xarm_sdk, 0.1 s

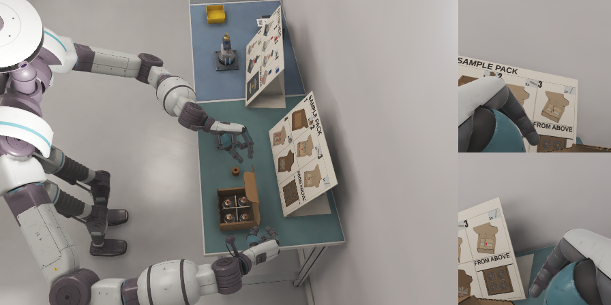R 823 -447 162, 9 79 -61, 99 -15 -5, 6, tips 21 39 153, 24 77 155, 9 54 92. L 795 -161 199, 37 -69 -62, -93 -23 -29, 7, tips 21 -39 153, 24 -77 155, 8 -55 93. Base. Camera 659 -893 1393, 6 53 -84, 100 -10 0
right.set_servo_cartesian([823.4, -446.8, 161.8, -175.7, -52.3, 77.8])
right.set_gripper_position(46)
right.move_thumb(21.1, 39.0, 153.0)
right.move_index(23.8, 77.3, 155.0)
right.move_middle(8.8, 54.2, 92.4)
left.set_servo_cartesian([795.5, -161.4, 198.8, -154.8, -46.3, -95.1])
left.set_gripper_position(48)
left.move_thumb(21.2, -38.7, 153.3)
left.move_index(23.5, -77.1, 155.0)
left.move_middle(8.3, -54.6, 92.6)
base.move(0.0, 0.0, 0.0)

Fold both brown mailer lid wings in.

right.set_servo_cartesian([823.4, -446.7, 160.7, -175.6, -52.3, 77.7])
right.move_thumb(21.2, 39.1, 153.8)
right.move_index(23.8, 77.9, 155.1)
right.move_middle(8.8, 54.2, 92.5)
left.set_servo_cartesian([806.5, -153.2, 181.5, -167.1, -49.5, -88.0])
left.set_gripper_position(50)
left.move_thumb(21.0, -38.7, 153.3)
left.move_index(23.5, -77.0, 155.0)
left.move_middle(8.2, -54.7, 92.5)
base.move(0.0, -0.1, 0.0)
